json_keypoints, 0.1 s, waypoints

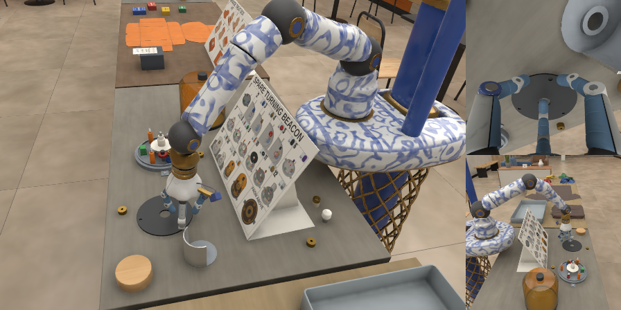R 590 191 33, 6 -4 -100, 95 32 4, 51, tips 0 -34 147, 29 17 146, -29 17 146. Base. Camera 635 848 722, -20 -77 -60, -97 23 4
{"arm": {"points": [583.2, 196.1, 152.4, 556.3, 179.2, 31.3, 623.5, 202.2, 34.0], "thumb": [0.0, -33.6, 146.6], "index": [29.1, 16.6, 146.2], "middle": [-28.7, 17.0, 146.1]}, "base": [0.0, 0.0, 0.000]}

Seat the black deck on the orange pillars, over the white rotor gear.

{"arm": {"points": [588.5, 187.8, 155.5, 556.9, 181.6, 34.5, 628.2, 187.4, 36.7], "thumb": [0.0, -33.8, 146.4], "index": [29.4, 16.9, 146.3], "middle": [-29.0, 17.2, 146.2]}, "base": [0.0, 0.1, 0.000]}
